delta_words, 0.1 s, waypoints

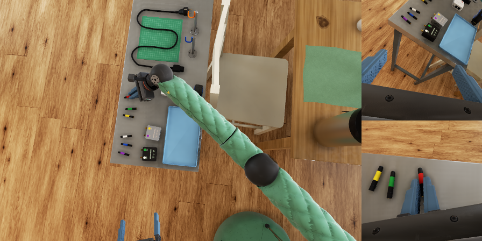R -219 1010 263, -68 71 -18, -25 0 97, 8. L -145 852 -218, -9 62 78, 96 -14 23, 110. Camera 1028, -1 99 15, 100 1 0

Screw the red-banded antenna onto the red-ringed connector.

R left 1 up 13 tipaway 0 close 8 L up 11 near 1 tipaway 0
